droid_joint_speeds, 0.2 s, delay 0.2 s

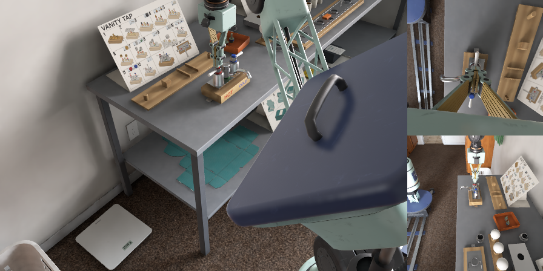R joints 32 48 66 0 66 59, 844 -510 961, 0 0 -100, 100 -2 0, 0. Torso joints 17. Base. Camera -39 521 1842, 50 -52 -69, -75 -66 -5

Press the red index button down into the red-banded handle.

[0.00, -0.10, -0.10, 0.01, 0.18, -0.01, 0.77, 0.001, 0.000, 0.000, 0.00]
